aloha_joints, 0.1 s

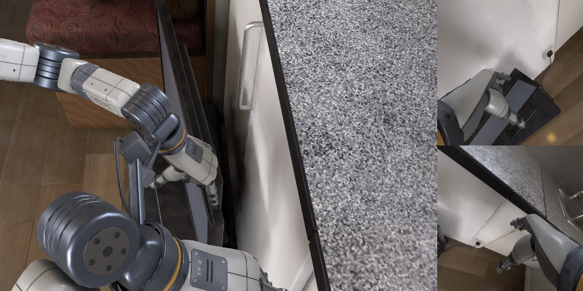R joints 86 37 -64 100 -122 94 -125, 518 -115 964, 0 0 -100, 100 0 0, 96, tips 15 -12 123, 21 106 124, 4 106 125, -13 107 122, -28 104 102. L joints 36 33 -39 103 35 -91 33, 459 148 744, -24 3 -97, -97 10 24, 67, tips 15 12 123, 21 -106 124, 5 -34 71, -8 -25 76, -18 -26 80. Torso joints 463. Camera 504 -268 1471, 2 58 -81, 100 1 3
[0.635, 0.579, -0.676, 1.792, 0.619, -1.580, 0.584, 0.70, 0.015, 0.012, 0.123, 0.021, -0.106, 0.124, 0.005, -0.034, 0.071, -0.008, -0.025, 0.076, -0.018, -0.026, 0.080, 1.498, 0.647, -1.124, 1.750, -2.121, 1.632, -2.185, 1.00, 0.015, -0.012, 0.123, 0.021, 0.106, 0.124, 0.004, 0.106, 0.125, -0.013, 0.107, 0.122, -0.028, 0.104, 0.102, 0.463]

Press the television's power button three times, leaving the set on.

[0.618, 0.580, -0.681, 1.782, 0.608, -1.555, 0.580, 0.70, 0.015, 0.012, 0.123, 0.021, -0.106, 0.124, 0.005, -0.036, 0.068, -0.008, -0.026, 0.073, -0.016, -0.028, 0.078, 1.498, 0.646, -1.125, 1.748, -2.121, 1.632, -2.186, 1.00, 0.015, -0.012, 0.123, 0.021, 0.106, 0.124, 0.004, 0.106, 0.125, -0.013, 0.107, 0.122, -0.028, 0.104, 0.102, 0.463]
